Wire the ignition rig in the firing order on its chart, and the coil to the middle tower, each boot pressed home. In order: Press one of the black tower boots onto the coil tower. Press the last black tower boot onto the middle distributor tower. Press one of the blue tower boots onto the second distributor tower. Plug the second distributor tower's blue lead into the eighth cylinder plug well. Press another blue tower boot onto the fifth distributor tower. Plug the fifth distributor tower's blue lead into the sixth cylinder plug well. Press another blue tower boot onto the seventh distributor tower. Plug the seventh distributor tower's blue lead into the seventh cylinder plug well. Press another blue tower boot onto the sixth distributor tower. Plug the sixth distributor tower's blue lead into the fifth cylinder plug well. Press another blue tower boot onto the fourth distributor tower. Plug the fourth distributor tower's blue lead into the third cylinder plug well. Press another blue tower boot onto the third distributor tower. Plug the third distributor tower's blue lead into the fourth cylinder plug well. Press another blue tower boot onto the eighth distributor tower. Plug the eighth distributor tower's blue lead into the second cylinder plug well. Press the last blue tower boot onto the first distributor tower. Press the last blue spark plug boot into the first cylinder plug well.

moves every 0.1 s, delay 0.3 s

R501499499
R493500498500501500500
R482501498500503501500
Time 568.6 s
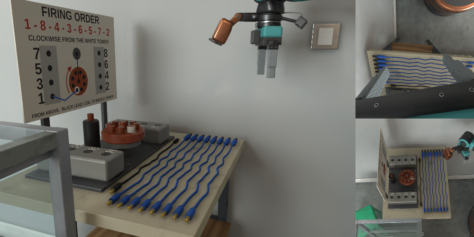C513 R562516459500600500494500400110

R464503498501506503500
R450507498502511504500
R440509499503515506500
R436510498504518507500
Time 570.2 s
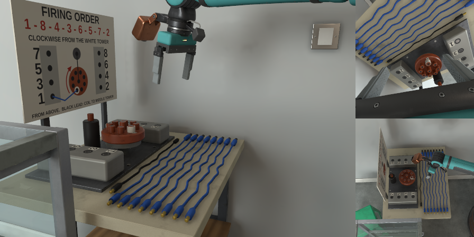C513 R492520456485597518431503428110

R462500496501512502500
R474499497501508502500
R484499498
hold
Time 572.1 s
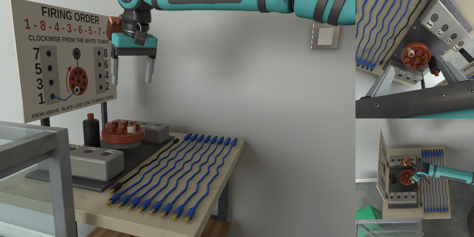C513 R467522453487597522412499452076

R497536469484518500500
R498534467484518500500
R498531465484518501500
R498532468484518501500
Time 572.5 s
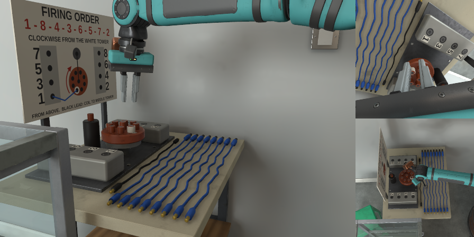C513 R466534445490599509405493469017

R498535472484518501500
R498538478485518501500
R498539481485519501500
R499538480486519500500
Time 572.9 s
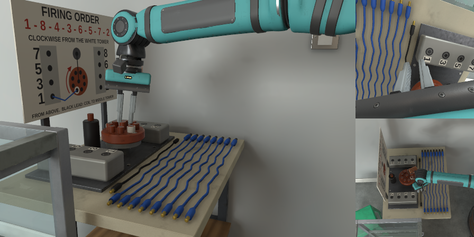C513 R465546434489599493401488492017

R500536478487519500500
R501533480488517500500
R501529484490514501500
R501523490493510501500
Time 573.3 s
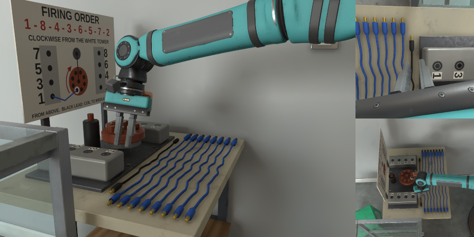C513 R464560427485596478402489517017

R500516494496506500500
R501508497498503500500
R501503499
hold
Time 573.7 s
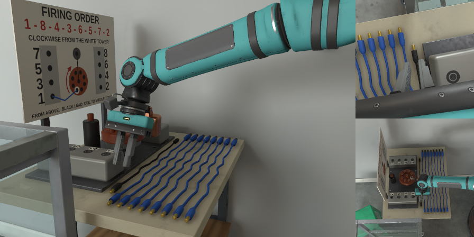C513 R464570422480593470406491534017

hold
hold
R497510493
R494521487
R493527488
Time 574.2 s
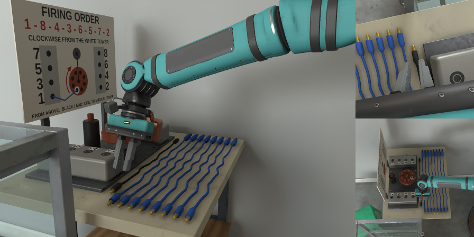C513 R464572422480593469407491535017

R496522493
R499514498
R500508499
R500503499
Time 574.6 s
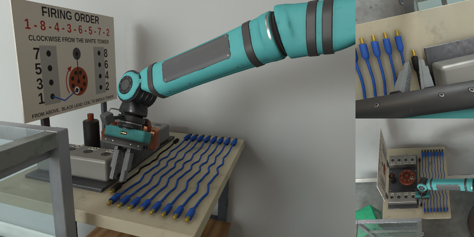C513 R462579419480593469407491535017

hold
hold
R501499499500500500483
hold
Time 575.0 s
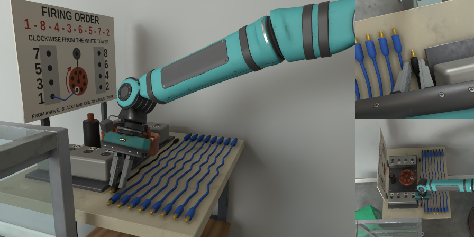C513 R461582419480593469407491535017

hold
hold
hold
hold
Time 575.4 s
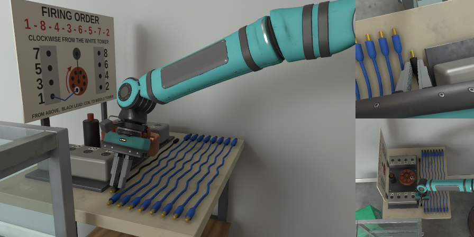C513 R461582419480593469407491535012

R501491500503499500500
R501482501507497501500
R500471503512496501500
R500464505516495501500
R500459508520495501500
R500457509522495502500
R501456509523494502500
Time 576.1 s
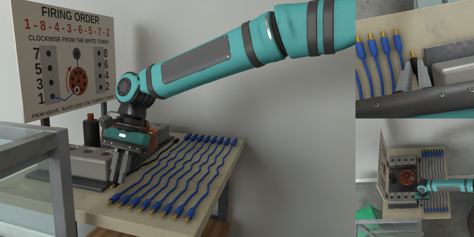C513 R461578420480595475406489532012

R502455509524494502500
R503455506524494502500
R503455506524495503500
R499459512524495503500
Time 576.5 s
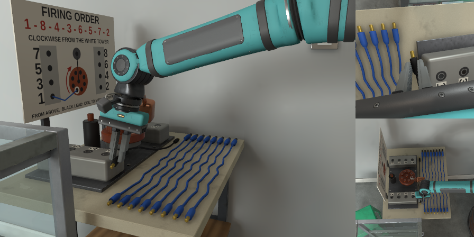C513 R461564423480598497404481522012

R492465522524495502500
R480478535524494501500
R471489545524493500500
R466497552523492499500
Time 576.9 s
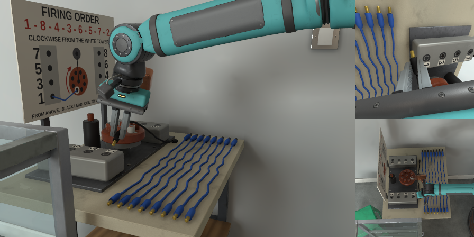C513 R462549426477594523404474509012

R465500554523491498500
R467500554523491498500
R468498553523490498500
R470496553523489498500
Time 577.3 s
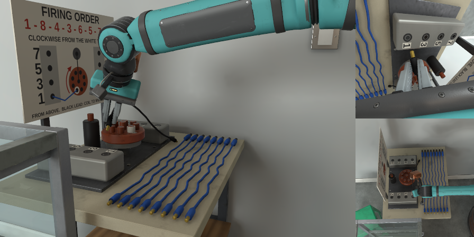C513 R453544440474585546404474494012

R472495552522489499500
R474493551522488500500
R475492551522488500500
R477491551522487500500
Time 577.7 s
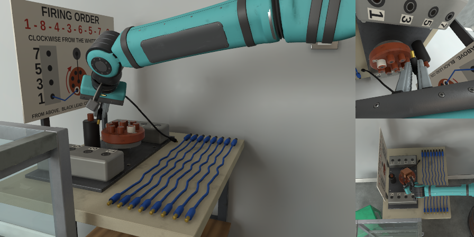C513 R442544458470571564405481476012

R478492550521487501500
R481494545519487502500
R484496536515489502500
R490499524511492501500
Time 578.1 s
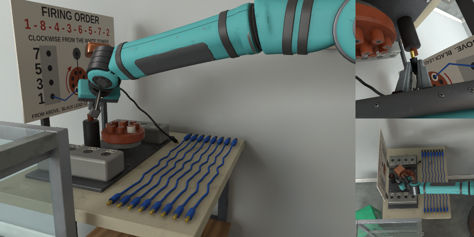C513 R433542476461554575409491459012

R495502514507495501500
hold
R501500502
hold
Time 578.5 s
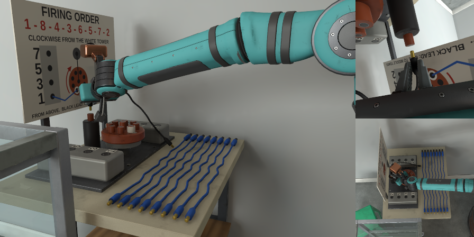C513 R426541490450539578416498446012

hold
hold
R500499499501500500500
R500500498
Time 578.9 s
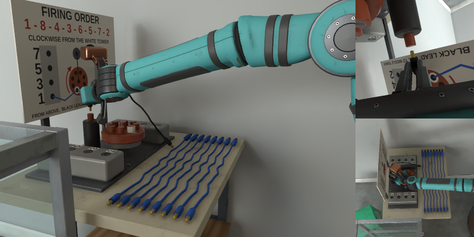C513 R426541492448536578417500445012

R500502498
R501504499
R501505499
R501505499
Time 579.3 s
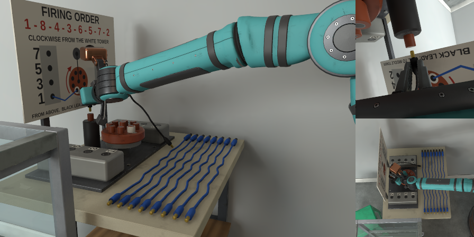C513 R426542492448535578417500445012

R500503500
R500502500
R500501499
R501502497
